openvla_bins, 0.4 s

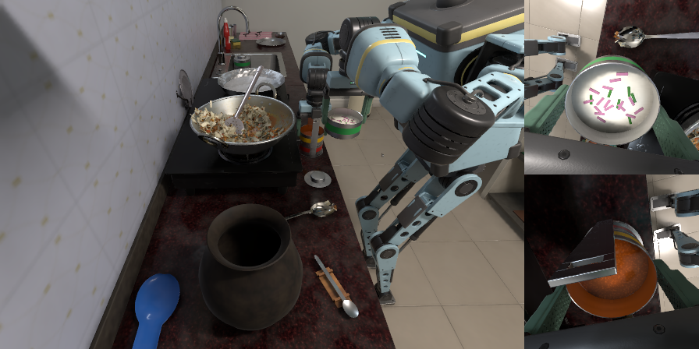R 193 -165 1107, 1 79 62, 100 -2 1, 93. L 219 -151 769, 1 78 62, -100 2 -1, 93. Base. Camera 1453, -1 -78 -62

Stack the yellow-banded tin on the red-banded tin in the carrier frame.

128 130 130 128 128 128 203 128 128 128 128 128 128 202 128 128 128
